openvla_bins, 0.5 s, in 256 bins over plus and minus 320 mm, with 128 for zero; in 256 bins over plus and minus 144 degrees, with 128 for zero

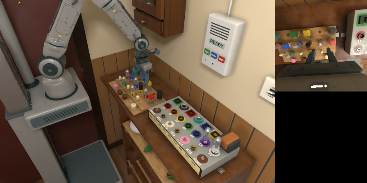R 38 -66 1132, 11 77 63, 48 51 -71, 38. Base. Camera 776, -5 -79 -61

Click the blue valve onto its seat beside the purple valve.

110 115 167 127 126 130 89 128 128 128
